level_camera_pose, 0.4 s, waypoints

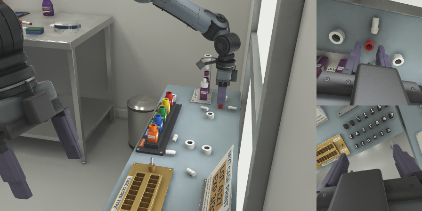R -160 314 398, 30 94 -17, -49 0 -87, 94. L 238 546 1110, 0 100 0, -24 0 -97, 34. Base. Camera 586, 0 46 89, 100 -1 0
R460578349530594483451500413094 L560636528500600500476500403034 B500500500

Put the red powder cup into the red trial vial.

R460578350 L559640528
